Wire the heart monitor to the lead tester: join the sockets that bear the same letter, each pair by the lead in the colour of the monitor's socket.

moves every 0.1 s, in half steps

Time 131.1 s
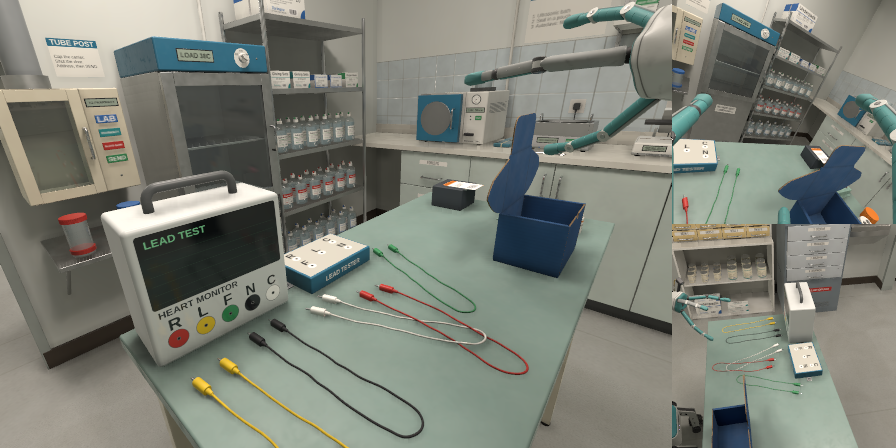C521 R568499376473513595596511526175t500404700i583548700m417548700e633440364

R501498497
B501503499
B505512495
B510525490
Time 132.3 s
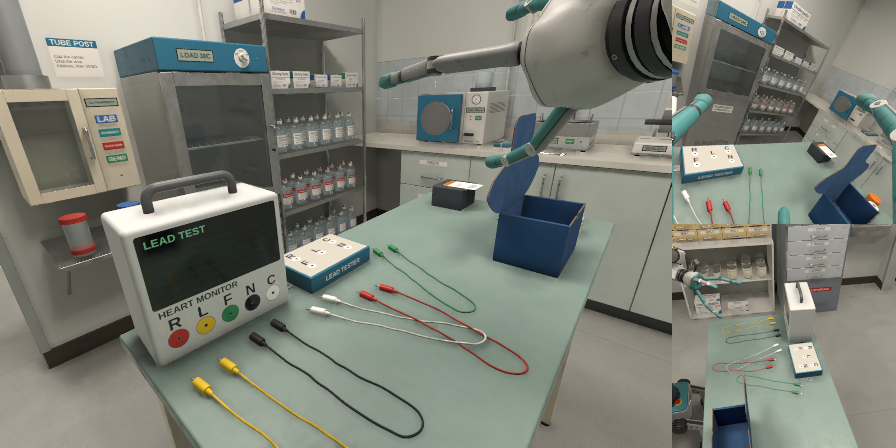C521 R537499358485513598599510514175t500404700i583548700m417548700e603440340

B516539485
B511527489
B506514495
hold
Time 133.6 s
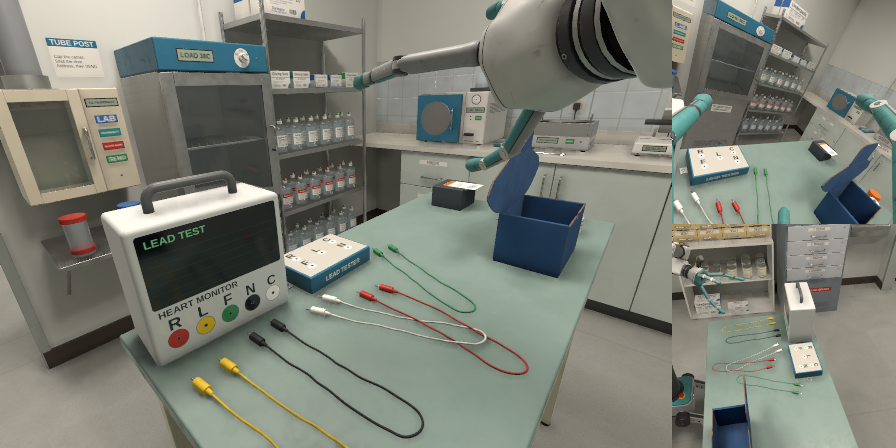C521 R531499355488513598599511511175t500404700i583548700m417548700e594440334

R480502510492492503500t500503500i497499500m503499500
R460510526484484505500t500509500i492496500m508496500
R431526548469472508500t500512500i490494500m510494500
R415548564460464511500t500511500i491494500m509494500
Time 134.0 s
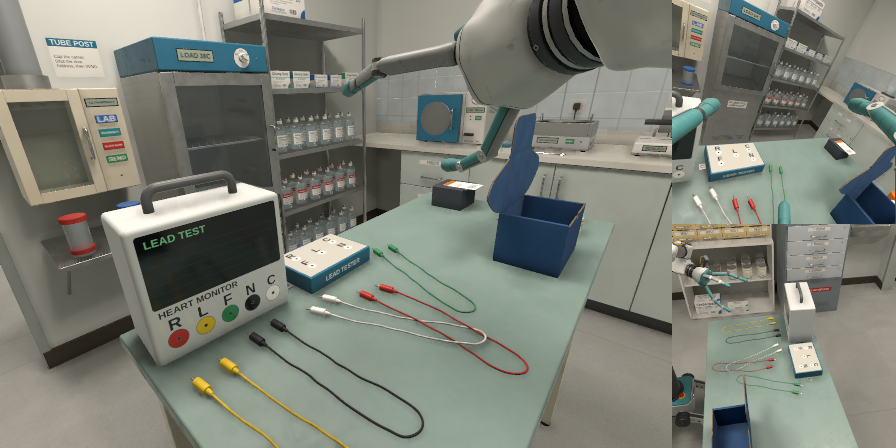C521 R524502360479522595597515518157t500415700i574543700m427543700e597442340

R410578564451458512500t500511500i491494500m509494500e561580629
R417608555449456513500t500511500i491495500m509495500e558594629
R431634537451458512500t500511500i490495500m510495500e550602620
R446650523455462512500t500511500i490495500m510495500e542608611
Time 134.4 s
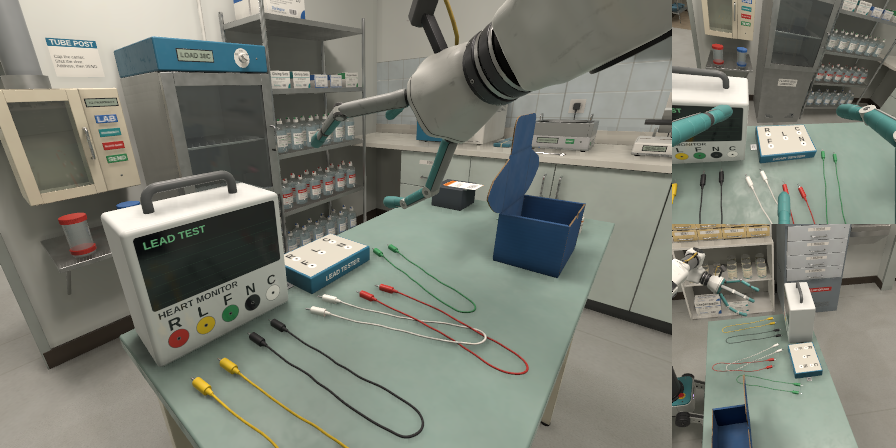C521 R509521368456544578590528534129t500430700i562536700m438536700e606455360

R460654509460466509500t500511500i490494500m510494500e532606596
R472646501465472508500t500511500i491494500m509494500e528600582
R484620494473478506500t500511500i490494500m510494500e524580560
R490590492479484504500t500511500i490494500m510494500
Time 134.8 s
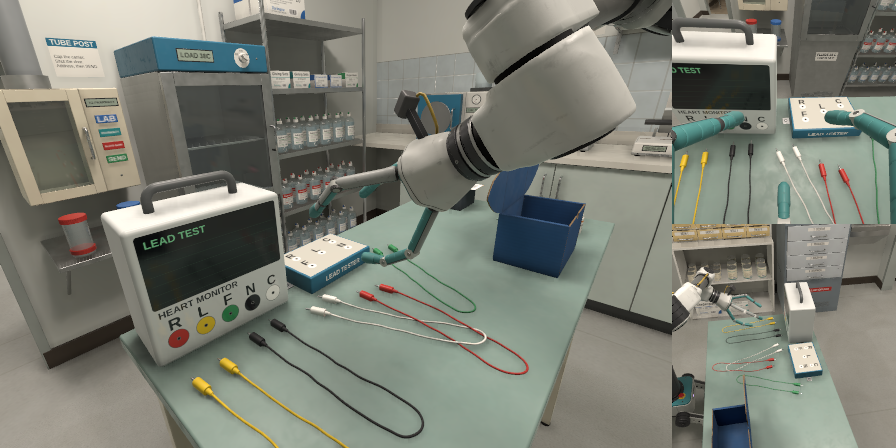C521 R504545368444556561583539540099t500444700i549528700m451528700e609471373

R494552494t500511500i490494500m510494500
R497524495t500512500i490494500m510494500
Rt500512500i490494500m510494500
Rt500512500i489494500m511494500
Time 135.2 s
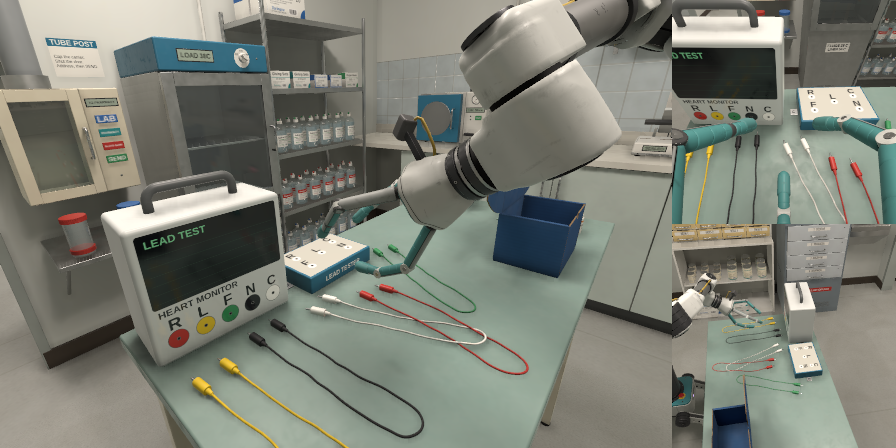C521 R503550367442557558581541541069t500460700i536521700m464521700e610475376

Rt500512500i489494500m511494500
Rt500513500i489494500m511494500
Rt500513500i489494500m511494500
Rt500513500i489494500m511494500
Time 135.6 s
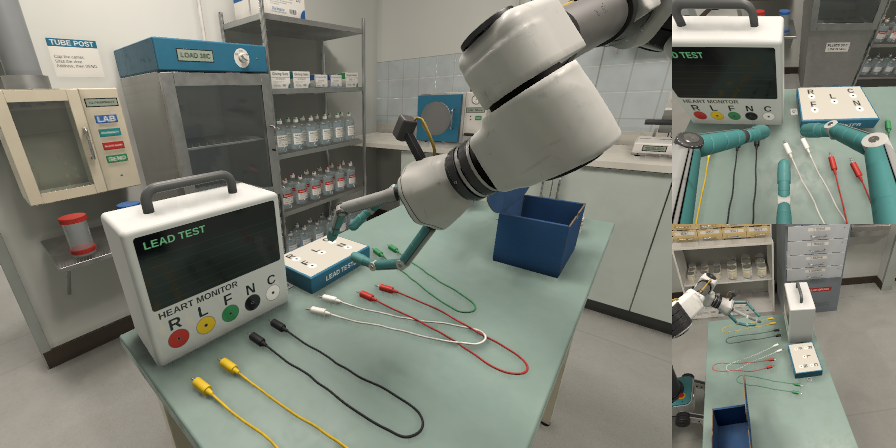C521 R503550367442558557581541541037t500477700i522513700m478513700e610475376

R498496494t500506500i490494500m510494500
Rt500504500i495497500m505497500
Rt500505498i495497498m505497498
R500496496t500502500i499499500m501499500
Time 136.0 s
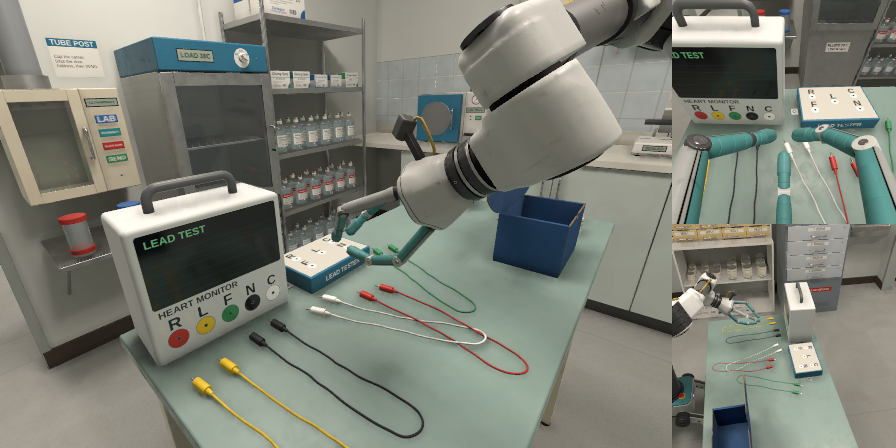C521 R503550367442558557581541541018t500485699i514508699m486508699e610475376

hold
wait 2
Rt500482500i491495500m509495500
hold
Rt500485500
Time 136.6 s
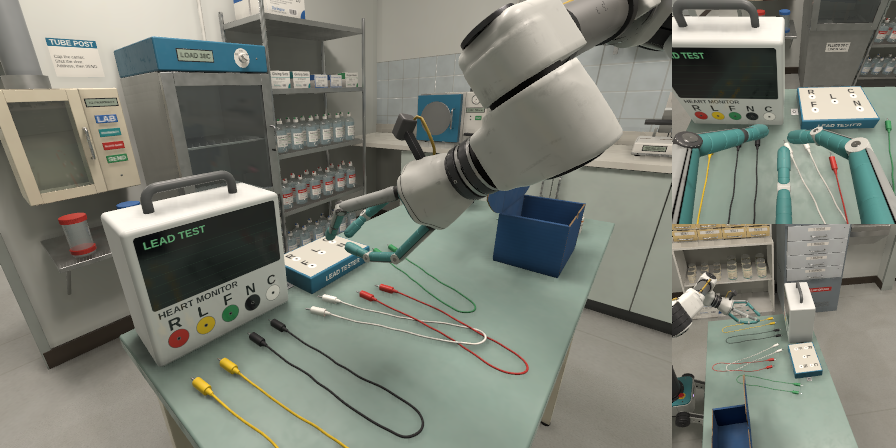C521 R503550367442558557581541541020t500469700i508504700m492504700e610475376

hold
hold
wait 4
R483514487502492492500
R459532476503484482500
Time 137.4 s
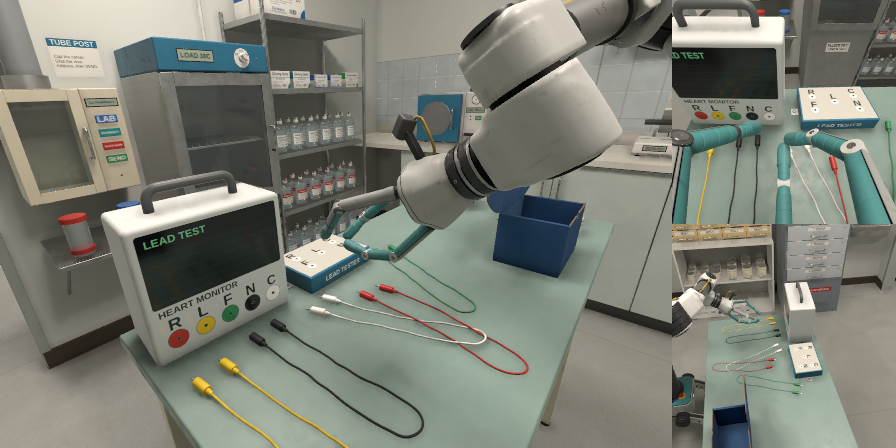C521 R503550367442558557581540542020t500464700i506503700m494503700e610475376

R426562462504470465500
R400582450503462453500e381508484
R381598440505454445500e357518477
R374604436505452440500e345528468
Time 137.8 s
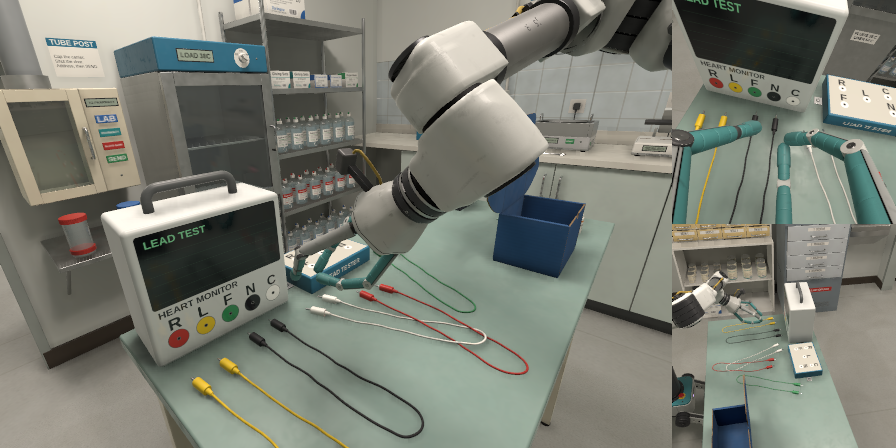C521 R489563360447570548579521557020t500464700i506503700m494503700e592476374

R374604436503450441500e344546464
R380600439503454446500
R401582449503460456500
R428560461503470467500
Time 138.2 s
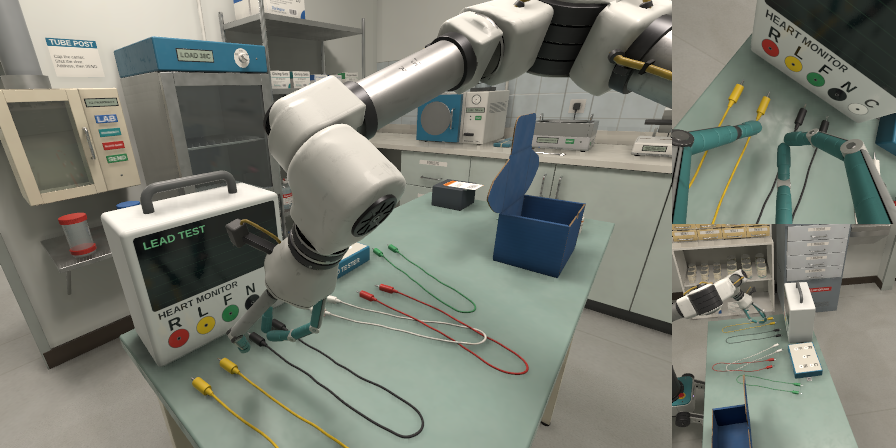C521 R471580350461584538565496576020t500464700i506503700m494503700e567483367

R459534476500482481500
R483514487500490493500
hold
hold
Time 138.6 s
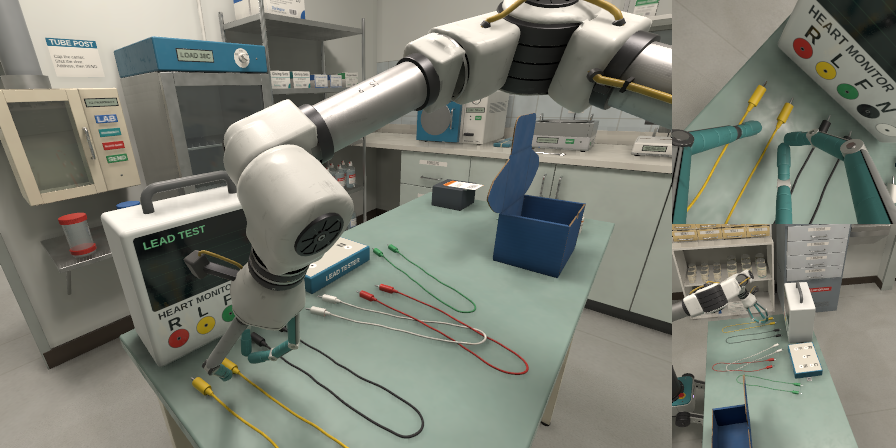C521 R466585347465587535558491581020t500464700i506503700m494503700e561487365

R501498497500500500500
hold
hold
R486508511
R473518524500502500500
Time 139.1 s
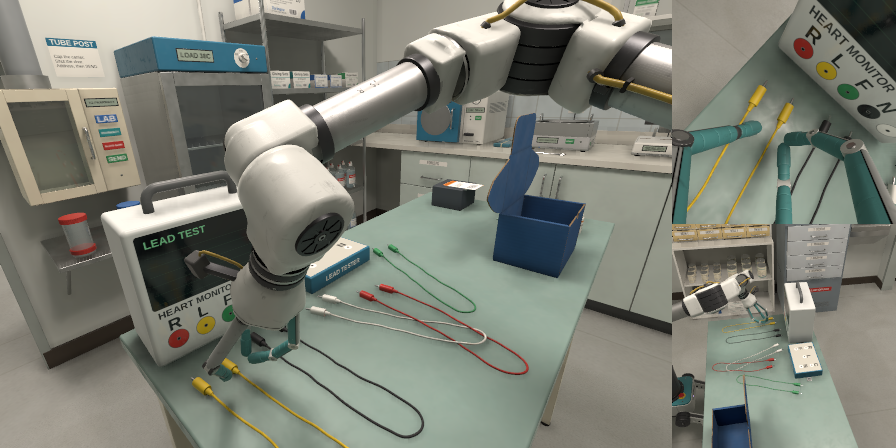C521 R465585347465587535558491581020t500464700i506503700m494503700e561487365

R465530534
R465534531502504499500
R475534521
R483530511
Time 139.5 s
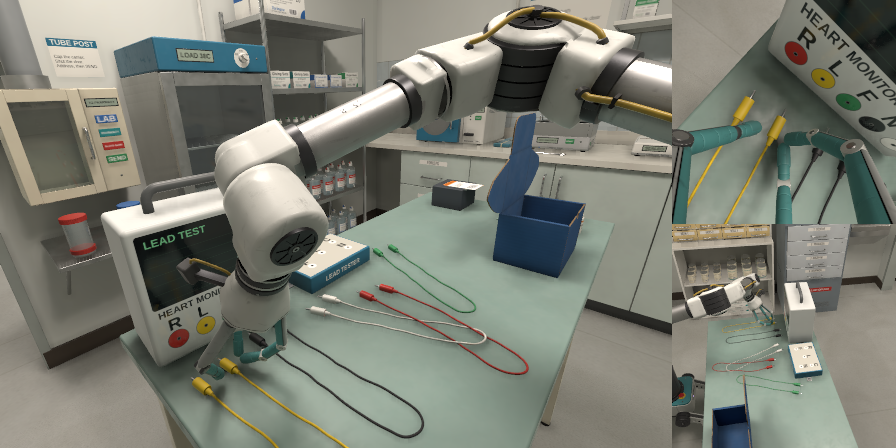C521 R460590352466587536559490580020t500464700i506503700m494503700e558492364

R490522504500500500500
hold
R500506500t500499500
Rt500498500
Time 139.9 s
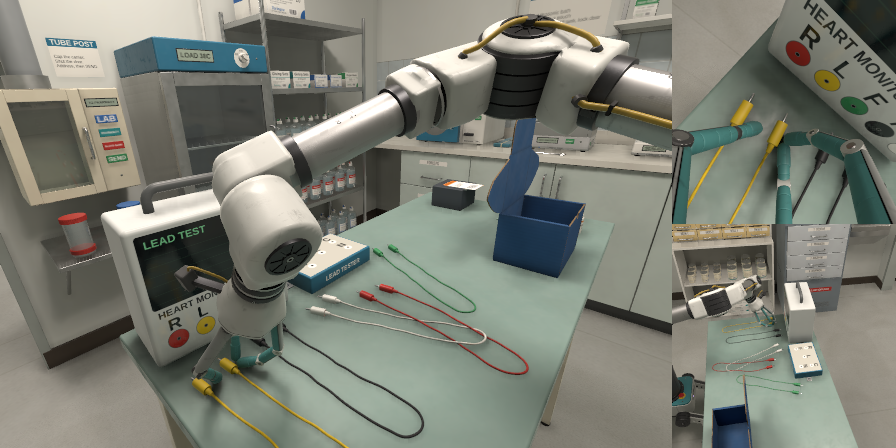C521 R459593353466587536559491580019t500466699i506503700m494503700e557494365

Rt500497500
Rt500495500
Rt500504501i496498500m504498500
Rt500504501
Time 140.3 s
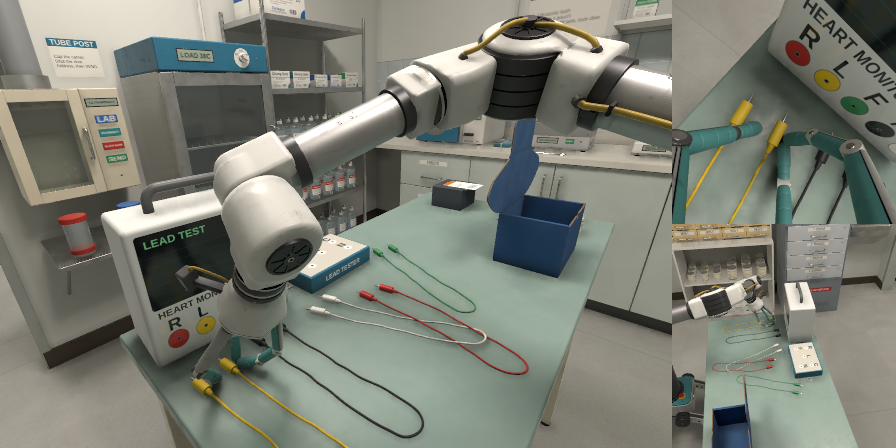C521 R459593353465587535559491580018t500466699i505503700m495502700e557494365

hold
Rt500505500i497499499m503499499
Rt500505500
Rt500505500
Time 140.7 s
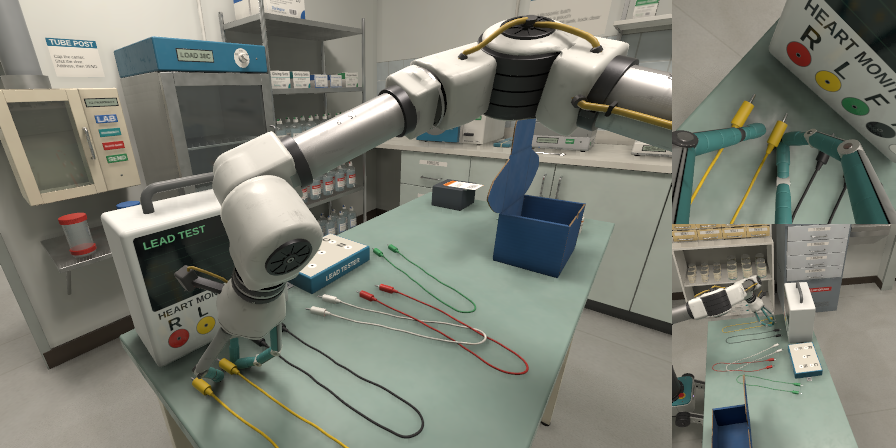C521 R459593353465587535559491580014t500470700i505502701m495502701e557494365

Rt500505500
Rt500505500
Rt500505500
Rt500505500
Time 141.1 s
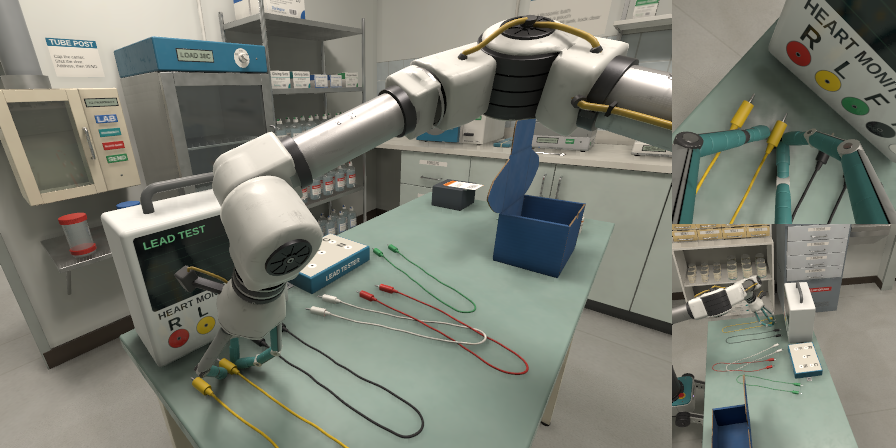C521 R459593353465587536559491580010t500476699i505502701m495501700e557494365

Rt500505500
Rt500505500
Rt500505499i490496496m509496497
Rt500517494i475487487m524487488
Rt500528488i462479476m537480477
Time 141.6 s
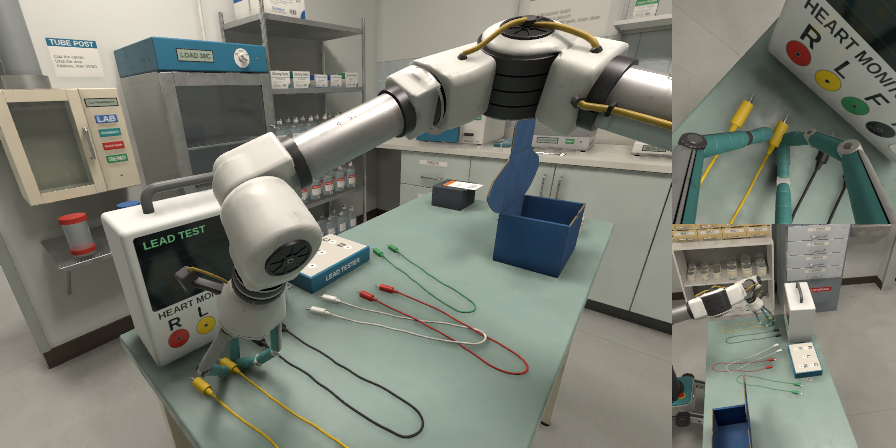C521 R459593353466587536559491580006t500480699i505501700m496501700e557494365

Rt500531487i458478473m541478473
hold
Rt500528489
hold
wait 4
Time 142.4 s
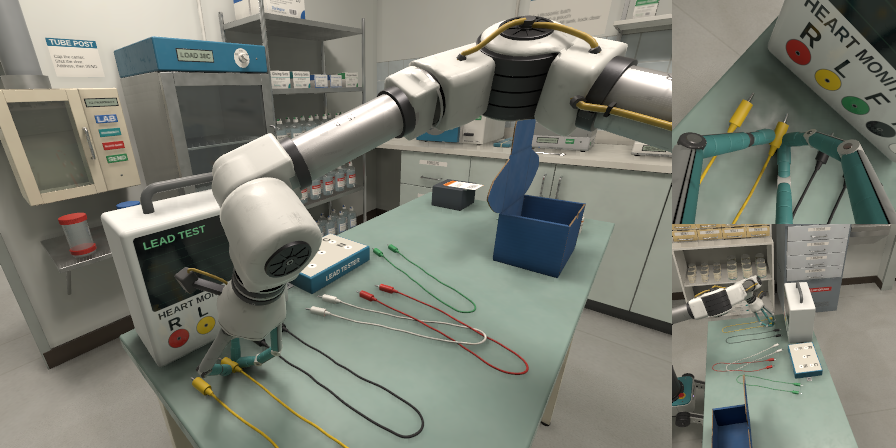C521 R459593353466587536559490580004t500482697i504501700m497502700e557494365

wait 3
R508478490500502500500
R512458485499506503500
R499446498494526509500t500525491i462479477m536479477e506478494
R479452518489542516500t500518494i469484483m529483483e497488492
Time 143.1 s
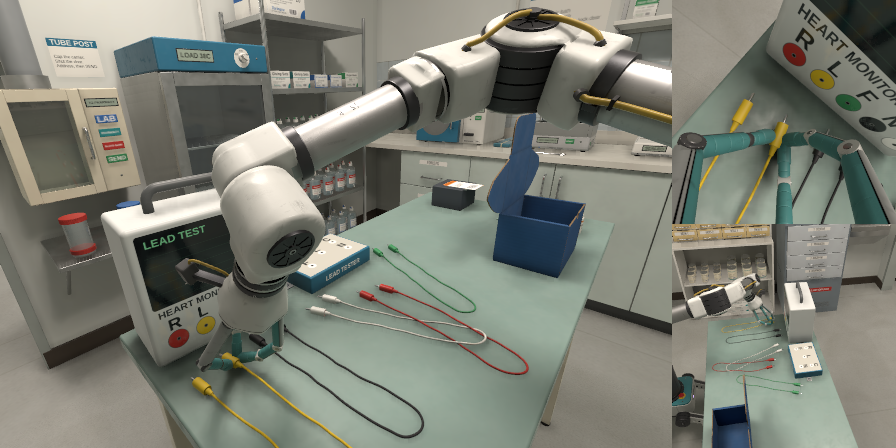C521 R460589352466587537562492578004t500482697i504501700m497502700e558491364

R462470536490540514500e486508492
R458486541494528509500e485516495
R468492532498512504500t500519494e485516495
hold
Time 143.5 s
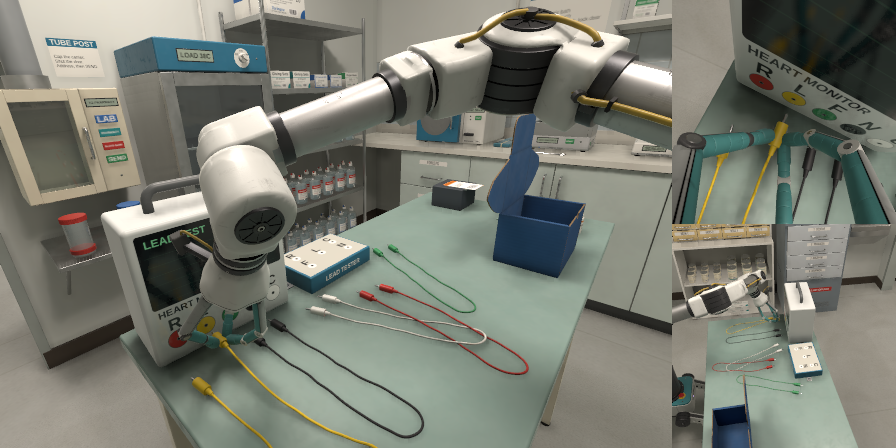C521 R454585358468587538576499565004t500482697i504501700m497502700e556492363

hold
hold
hold
hold
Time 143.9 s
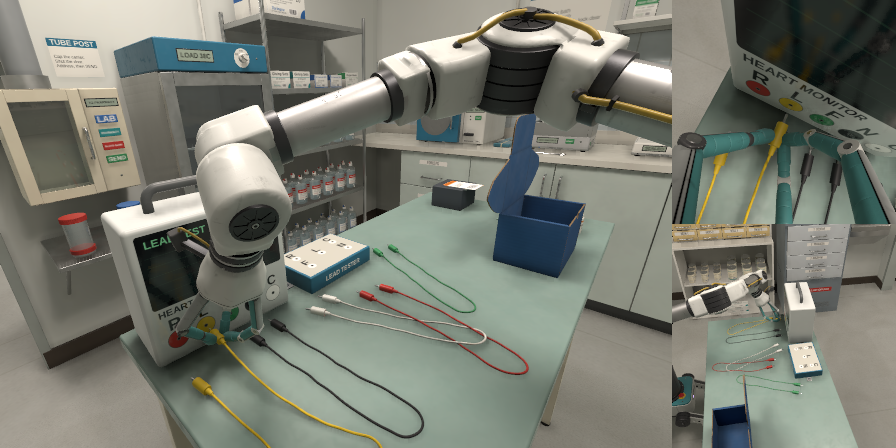C521 R453585359468586539576500565004t500482697i504501700m497502700e555492363

R497496499501502502500
R492498503
R487498509498504501500
R486498511
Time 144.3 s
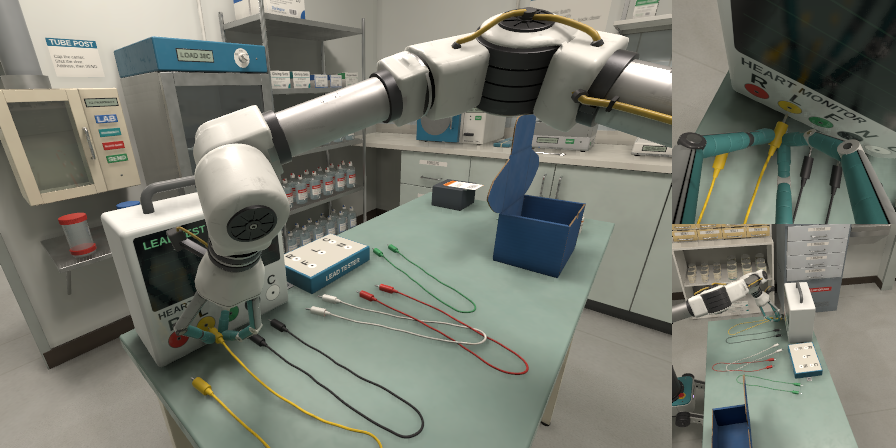C521 R452585360467586539577500564004t500482697i504501700m497502700e555493362

R484498512
R485498514500500500500
hold
hold
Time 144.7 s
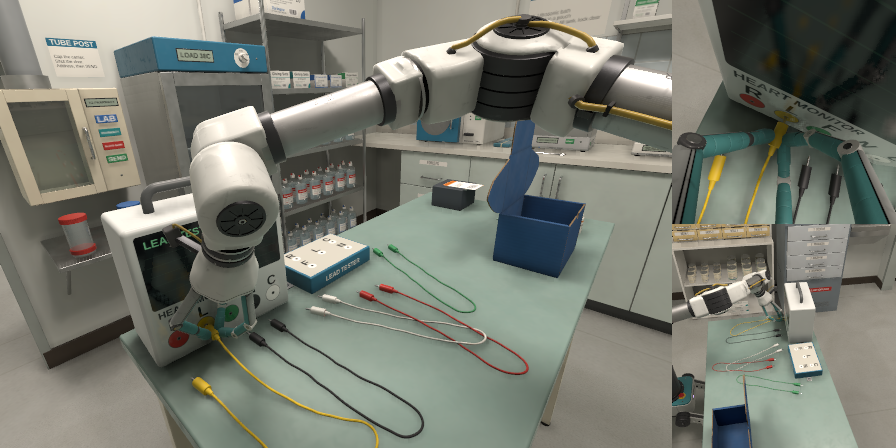C521 R450585362468587538577501564004t500482697i504501700m497502700e554494362

R497498502t500522492i466481480m533481480
Rt500526491i462479477m537479477
Rt500529489i459477474m540477474
hold
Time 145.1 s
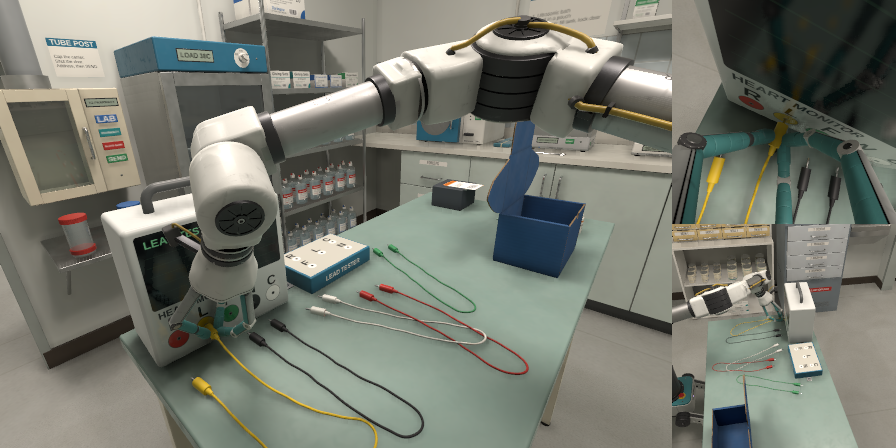C521 R450585362468587538577501564004t500482697i504501700m497501700e554495362

R495496503t500528489
R490496511
R486496516
R486496519
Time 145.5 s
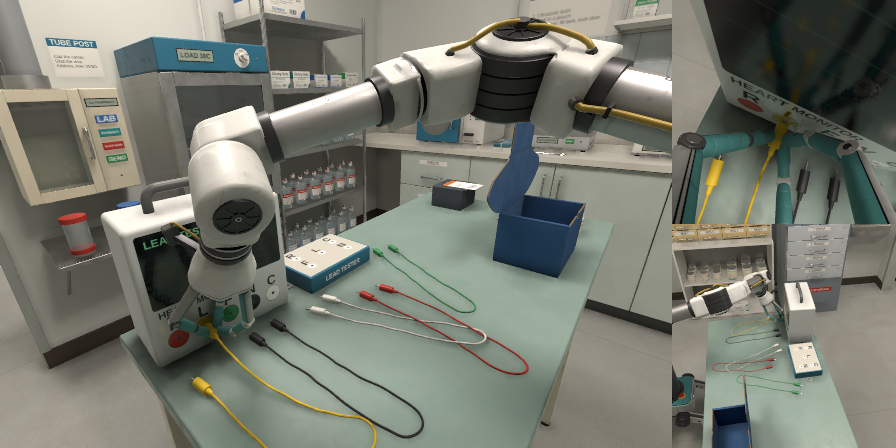C521 R449585363468587538577501564003t500482697i503501699m496501700e553495362

R486498516
hold
R496498505m541477473
R502498499
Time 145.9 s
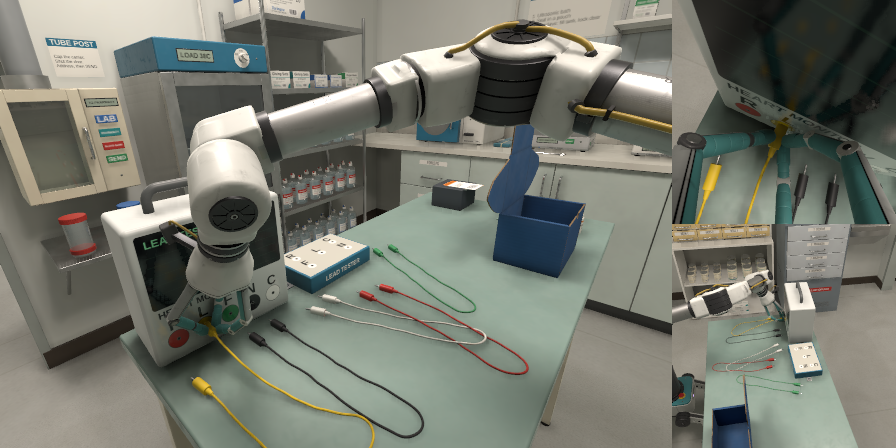C521 R448585364468587538577500564003t500483697i502501699m496502700e553496362

R504498495
hold
hold
R502498496t500524491i463479477m537479476
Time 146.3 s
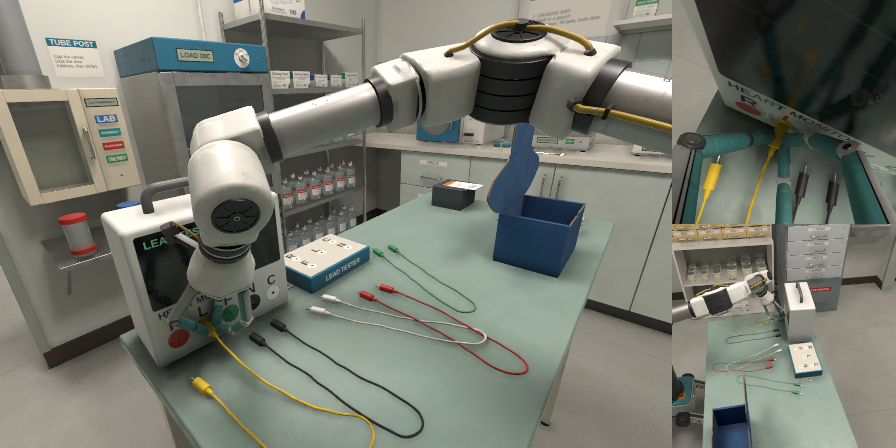C521 R448585364467586538577501564003t500483697i503501700m497502700e553495362

Rt500518495i470484483m530483483
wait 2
Rt500519494
Rt500488500i502502500m498502500
hold
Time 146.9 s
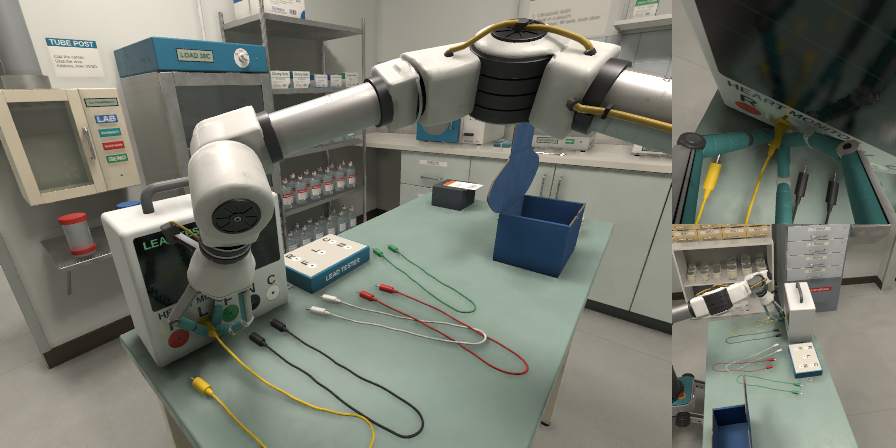C521 R449585364468586539577501564006t500480697i504501700m496502700e554495362

Rt500488500
Rt500489501
Rt500494501
Rt500497501
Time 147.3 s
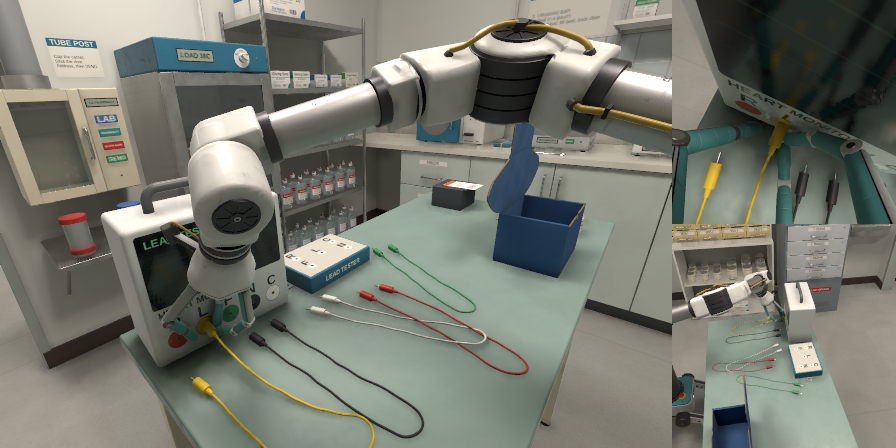C521 R449585364468586539577501564020t500464698i506503700m494504700e553495362

Rt500501501
hold
Rt500500501
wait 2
R506478494
R515460493
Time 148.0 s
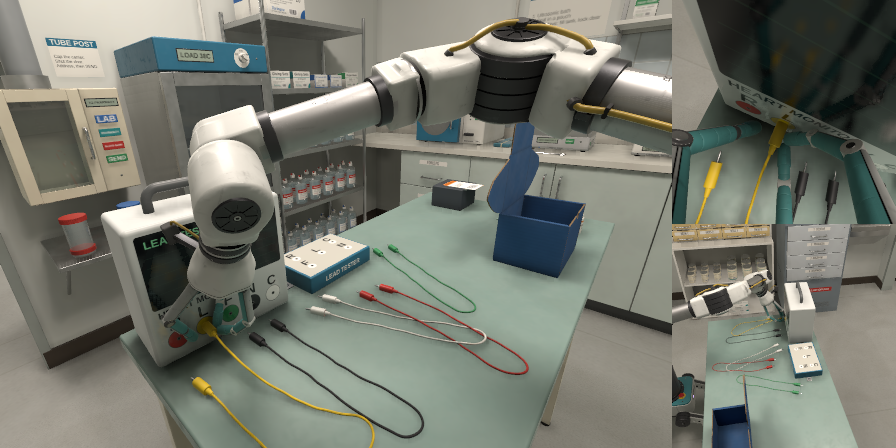C521 R449584363468586539577501564020t500464700i506503700m494504700e554495362

R537454495502496499500
R565466501504492495500
R599494510505486492500
R623514519508482490500
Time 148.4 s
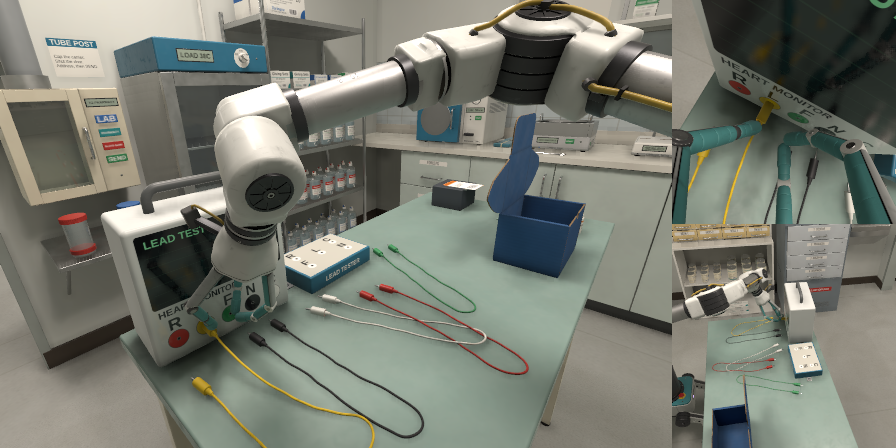C521 R459580364468586539574498567020t500464700i506503700m494504700e561490366

R633526522507480488500e597482552
R626526519507482488500
R601522514504486491500
R575516509503490493500
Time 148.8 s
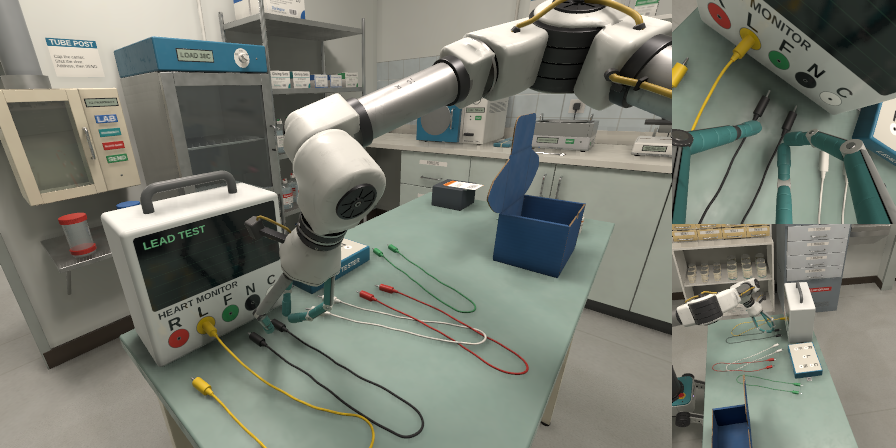C521 R479584368468587539567492574020t500464700i506503700m494504700e576487374

R544508505
R522504500
hold
hold
hold
